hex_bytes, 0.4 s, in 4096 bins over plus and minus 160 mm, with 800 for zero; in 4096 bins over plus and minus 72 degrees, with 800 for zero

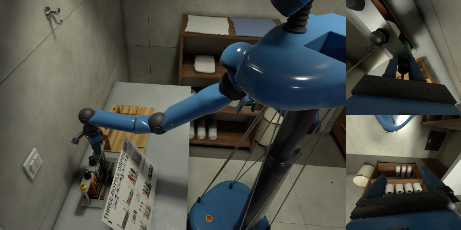R 473 1020 1179, -14 97 20, -97 -9 -22, 94. L -360 986 821, 0 100 0, -64 0 77, 31. Base. Camera 1979, 2 67 74, 100 -2 0

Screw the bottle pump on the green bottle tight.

8008008008008008000008028028048017FDB6477A800800800
